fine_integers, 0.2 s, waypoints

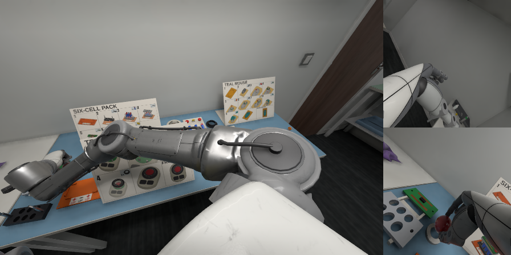R 779 137 64, 24 -9 -97, 92 -28 25, 26, tips 14 21 134, 17 78 136, 7 48 68, -11 47 60. L 458 417 512, 91 42 -9, 42 -91 0, 104, tips 9 10 133, 25 -112 135, 6 -113 135, -11 -113 131. Base. Head -46 43. Camera 114 -57 637, 50 -52 -69, -72 -70 0
77932,13744,6387,23476,17298,2002,2558,1377,2123,13393,1689,7770,13571,688,4831,6776,-1102,4704,6005,45807,41686,51174,-20801,-4541,-18982,10370,877,991,13309,2492,-11245,13485,646,-11255,13532,-1139,-11317,13132,0,0,0,-7985,7579

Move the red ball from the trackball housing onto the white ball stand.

77784,13769,4691,23379,17323,1835,1066,1472,3555,13160,1820,6280,13251,688,4756,6824,-1101,4711,6007,45809,41587,51212,-20782,-4530,-18992,10370,877,986,13311,2492,-11248,13484,646,-11251,13532,-1140,-11316,13132,1,3,0,-7963,7579
